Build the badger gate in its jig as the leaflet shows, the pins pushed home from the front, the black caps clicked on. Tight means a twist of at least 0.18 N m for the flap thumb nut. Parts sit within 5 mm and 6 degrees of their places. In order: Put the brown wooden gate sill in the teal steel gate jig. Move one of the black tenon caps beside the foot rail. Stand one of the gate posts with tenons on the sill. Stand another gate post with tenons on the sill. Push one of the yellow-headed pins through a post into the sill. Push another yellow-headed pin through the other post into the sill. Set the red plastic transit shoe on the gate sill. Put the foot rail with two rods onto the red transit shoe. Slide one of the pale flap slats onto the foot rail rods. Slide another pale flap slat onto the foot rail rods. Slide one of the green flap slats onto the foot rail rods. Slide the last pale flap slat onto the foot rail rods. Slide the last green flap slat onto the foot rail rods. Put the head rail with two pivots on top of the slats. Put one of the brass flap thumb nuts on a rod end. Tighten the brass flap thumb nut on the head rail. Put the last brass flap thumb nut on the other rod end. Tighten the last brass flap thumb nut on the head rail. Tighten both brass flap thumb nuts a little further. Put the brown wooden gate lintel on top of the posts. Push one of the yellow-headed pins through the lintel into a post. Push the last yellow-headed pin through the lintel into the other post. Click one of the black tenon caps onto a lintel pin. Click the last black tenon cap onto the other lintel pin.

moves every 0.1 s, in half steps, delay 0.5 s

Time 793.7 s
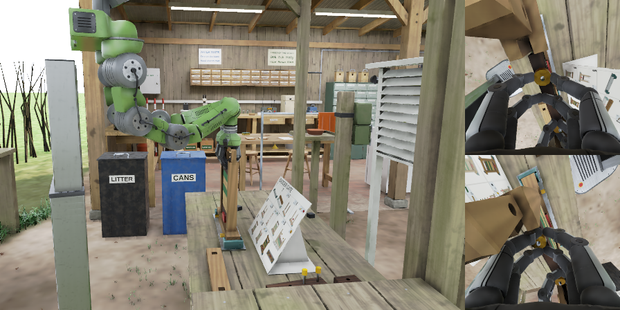C510 R498582653499600509402497521000t518493648i518508647m482509647r482494646e445543597 L494583680500600500599500484018t519517645i518482645m482496640r482505640e419535666

L496496499501516498500i503552458
L494496498500516500500i503552458
L496496499500510500500i503552458
Li503552458
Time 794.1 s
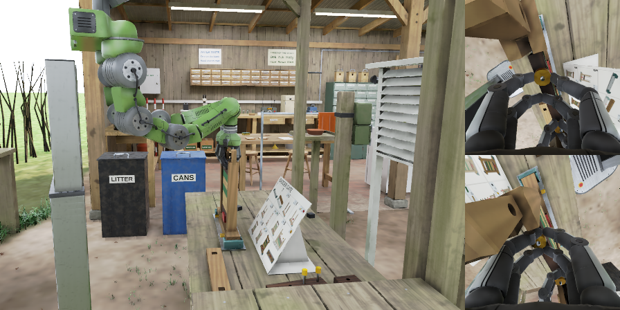C510 R498582653499600509402497521000t518493648i518508647m482509647r482494646e445543597 L494583680500600500598500482018t519517645i518482645m482496640r482505640e419534665

Li503552458
Li503552458
L497496498500502500500i503552458
L497496498500508500500i503552458
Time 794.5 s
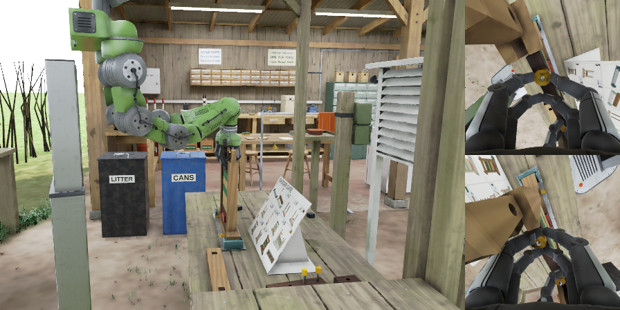C510 R498582653499600509402497521000t518493648i518508647m482509647r482494646e445543597 L493583680500600500596500472018t519517645i518482645m482496640r482505640e419534665

L496496499501514498500i503552458
L494496498501518498500i503552458
L494496498500518500500i503552458
L496496499i503552458
Li503552458
Li503552458
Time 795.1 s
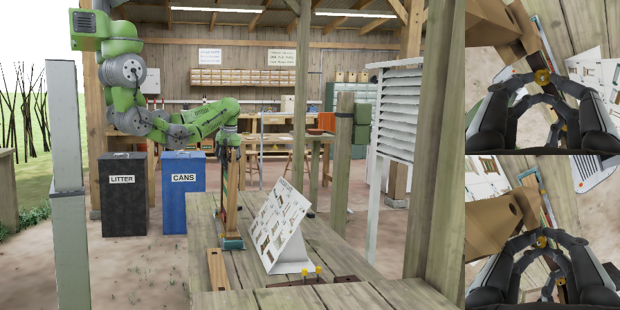C510 R498582653499600509402497521000t518493648i518508647m482509647r482494646e445543597 L493583680500600500595500469018t519517645i518482645m482496640r482505640e419534665

Li504552458
Lt499470484i502544472m500529479r500470479
Lt499489496i502517494m500511495r500489495
Lt500501500i500500501m500500501r500500501
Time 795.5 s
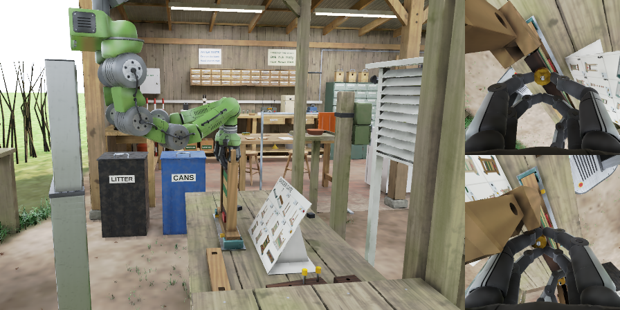C510 R498582653499600509402497521000t518493648i518508647m482509647r482494646e445543597 L493583680500600500592500461018t519517645i518482645m482496640r482505640e418534665

Lt500501500i500499500m500499500r500501500
Lt500501499i500499499m500499499r500501499
Lt500501499i500499499m500499499r500501499
Lt500503500i500497500m500497500r500503500
Lt500503500i500497500m500498500r500502500
Lt500502500m500496501r500504501
Lt499500501m500490503r500510503
L498498499500494500500t499501501m500488504r500512504
